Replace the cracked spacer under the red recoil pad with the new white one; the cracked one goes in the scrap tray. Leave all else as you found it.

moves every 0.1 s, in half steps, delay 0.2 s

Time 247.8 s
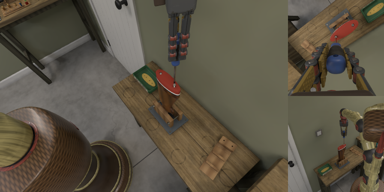C558 R511577331500600500494500600030e412486301

R496496499
R496498499
R496498499500498500500
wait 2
R498496500
R498498500
R496502501
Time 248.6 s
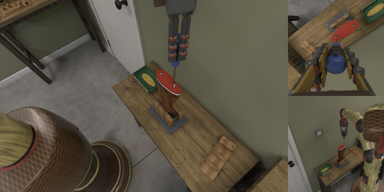C558 R511577331500600500493500600030e412486301

R496508499
R496512499
R496512499
R496510501
R496510501500500500500
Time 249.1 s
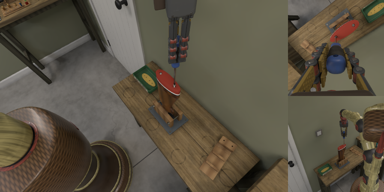C558 R511579331500600500493500600030e412487301

R498510500
hold
R498510500500508500500
R496510499502548500500
R496510499502590500500
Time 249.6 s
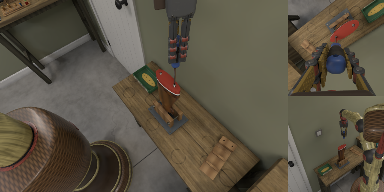C558 R511579331500600499493501600030e413487301

R496510499502610500500
R496510501502614500500
R496510501502614500500
R496510501502614500500
R496510501502616500500
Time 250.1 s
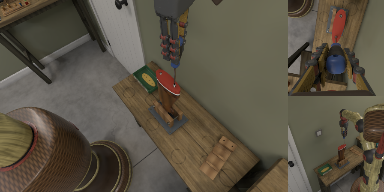C558 R511579331500600499577500564030e412487301

R498510498502616500500
R498510498502616500500
R498510498502616500500
R496510499502616500500
R496510499502614500500
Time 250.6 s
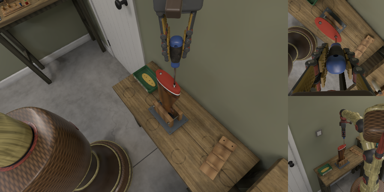C558 R511579331500600499597500475030e413487301

R496510499502614500500
R496510499502616500500
R496510499502616500500
R496510499502616500500
R496510499502616500500
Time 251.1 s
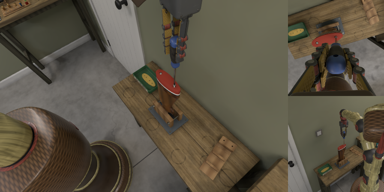C558 R511579331500600499526500404030e413487301

R496510499502616500500
R496510499502614500500
R496510499502614500500
R496510499502616500500
R494510501502616500500
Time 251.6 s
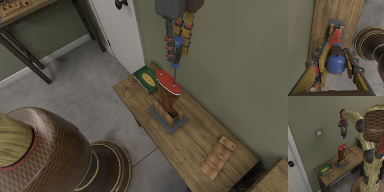C558 R511579331500600500423499436030e413487301

R494510501502616500500
R496510501502616500500
R496510501502616500500
R496510501502614500500
R496510499502614500500
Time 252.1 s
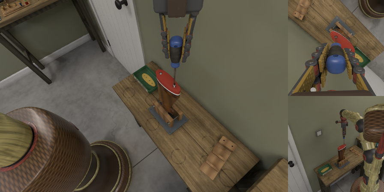C558 R511579331500600500407500536030e413487301

R496508499502608500500
R496498499502570498500
R494490501500520498500
R496486501500458498500
R496486499500410500500
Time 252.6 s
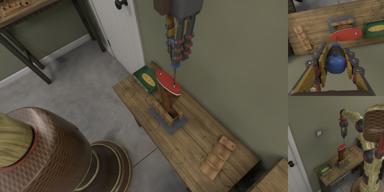C558 R511579331500600499452500588030e412487301

R493492497500388500500
R495496497500384500500
R496496499500384500500
R498496500500384500500
R498496500498384498500
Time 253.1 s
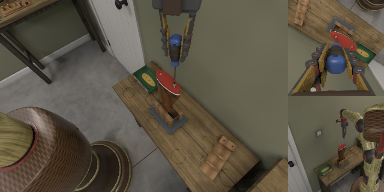C558 R511578331500600500402500522030e412486301

R496496499498384498500
R496496499500384500500
R496496499500384500500
R498496498500384500500
R498496500498384498500
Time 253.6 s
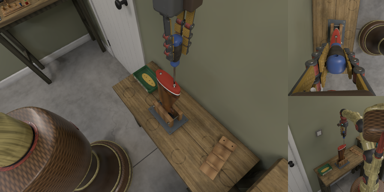C558 R511578331500600501442500418030e412487301

R496496501498384498500
R496496501498382498500
R496496499500382500500
R496496499500384500500
R498496498498384500500
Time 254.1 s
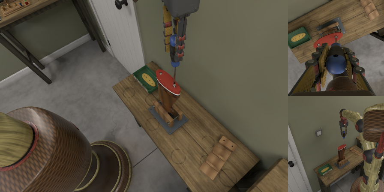C558 R511578331500600500535500406030e412487301

R496496501498384498500
R496496501500384498500
R496496499500384500500
R496494499498384500500
R498496500498390498500
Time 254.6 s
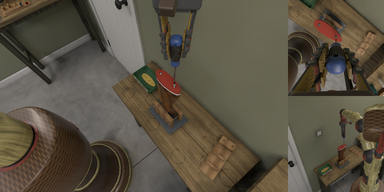C558 R511578331500600500600500495030e412487301

R496500501500430498500
R496504499
R496508499500496500500
R496510499
hold
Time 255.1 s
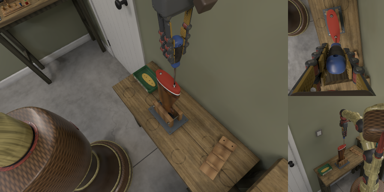C558 R511579331500600500589500546030e412487301

hold
hold
R498506500500548502500
R498506500502596500500
R496506499502616500500
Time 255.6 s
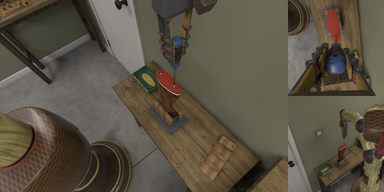C558 R511579331500600499590500544030e412487301

R496506499502618500500
R496506499502618500500
R496506501502618500500
R496506499502618500500
R496506499502618500500
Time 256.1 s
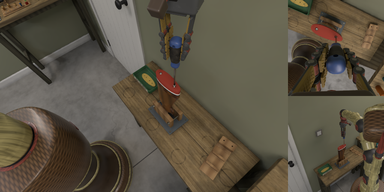C558 R511580331500600500583500444030e413487301

R496504499502618500500
R496504499502618500500
R496504499502618500500
R496504499502618500500
R496504501502618500500
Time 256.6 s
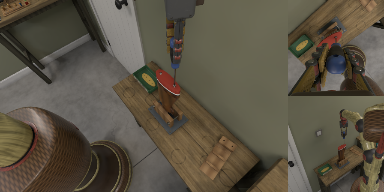C558 R511580331500600500480500402030e413487301

R496504501502620500500
R496504501502620500500
R496504499502618500500
R496504499504618499500
R494504499502618500500
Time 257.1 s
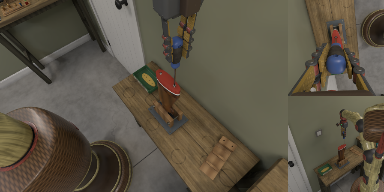C558 R511580331500600499408499461030e413487301

R494504501502618500500
R496504501502618500500
R496504501502618500500
R496504501502610500500
R496496501502570500500
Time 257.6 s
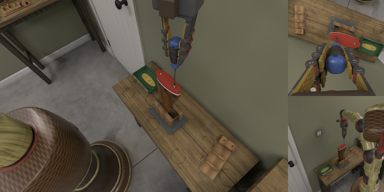C558 R511580331500600500421500562030e412487301

R496486501502520500500
R496484501500458500500
R496486499500410498500
R495492497500388498500
R496494499500386500500
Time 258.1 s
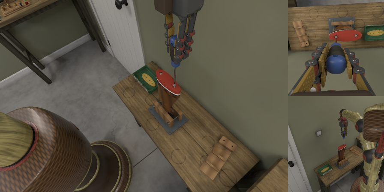C558 R511579331500600500434500575030e412487301

R496496499498384500500
R498498500498384500500
R498496500500384500500
R496496499500384500500
R496496499500384498500
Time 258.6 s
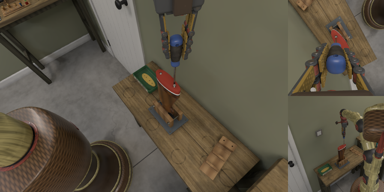C558 R511578331500600500402500480030e412487301

R496496499498384498500
R496496499498384498500
R498496500498384500500
R498496500500382500500
R498496500500382500500
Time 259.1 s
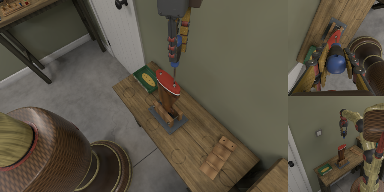C558 R511578331500600500481500402030e412487301

R496496499500384498500
R496496499498384498500
R496496499498384498500
R496496501498384500500
R496496501498384500500
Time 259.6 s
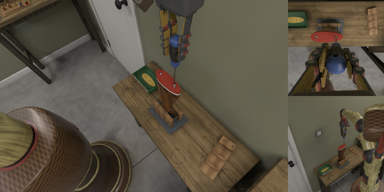C558 R511578331500600500577500437030e412487301

R496496499500384500500
R496496499500384498500
R496496499500390498500
R496498501500430500500
R496504501500474500500
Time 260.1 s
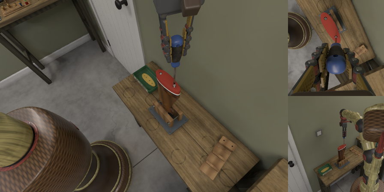C558 R511579331500600500596500527030e412487301

R498508498
R498510498
hold
R496504501
hold
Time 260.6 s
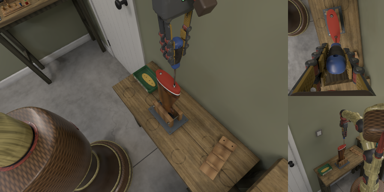C558 R511580331500600500589500546030e412487301

hold
R498506498500548500500
R496506499502594500500
R496506499502616500500
R496506499502618500500
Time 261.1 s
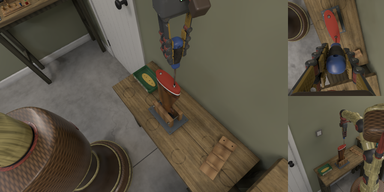C558 R511580331500600500599500515030e412487301

R498506500502618502500
R498506500502618502500
R496506499502618500500
R494506499502618500500
R494506499502618500500
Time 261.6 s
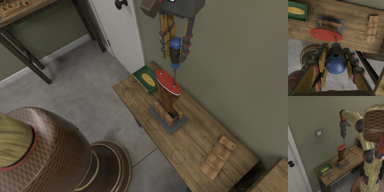C558 R511580331499600499569500428030e413487301

R496506499502620500500
R496506501502620500500
R496506501502618500500
R496506499502618500500
R496506499504618499500
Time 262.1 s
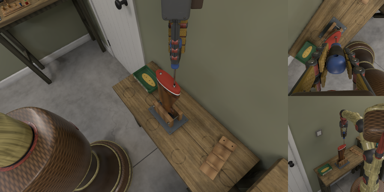C558 R511580331500600499460499409030e413487301

R496506499504618499500
R496506501502618500500
R496506501502618500500
R496506501502618500500
R496506501502620500500
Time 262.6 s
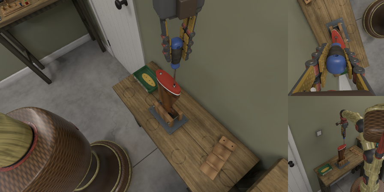C558 R511580331500600500400500491030e413487301

R496506501502620500500
R496506501502618498500
R496504499502610498500
R496496499502570498500
R496488499502520500500
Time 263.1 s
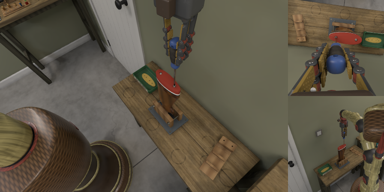C558 R511580331500600499443500582030e413487301

R496486501500458500500
R496486501500412498500
R494492499500390498500
R495494497500384500500
R498496498498384500500
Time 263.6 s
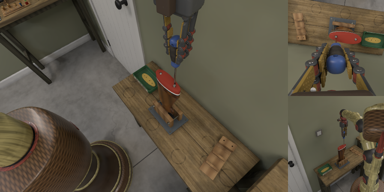C558 R511579331500600500420500561030e412487301

R498496500498384500500
R496496501498384500500
R496496499500384500500
R496496499500384498500
R496496499500382498500
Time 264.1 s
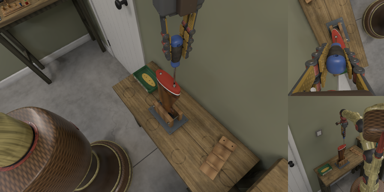C558 R511579331500600500413500450030e412487301

R496496499498382500500
R498496498498384500500
R498496500498384500500
R498496500500384500500
R496496501500384500500
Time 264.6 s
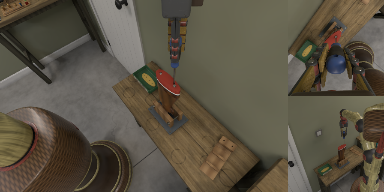C558 R511579331500600500492500400030e412487301

R496496499500384498500
R496496499500384498500
R496496499498384498500
R496496499498384498500
R496496501498382500500
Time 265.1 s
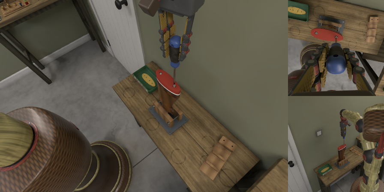C558 R511579331500600500584500445030e412487301

R496496501500382500500
R498496500500392500500
R498500498500432498500
R496504499500474498500
R494508499
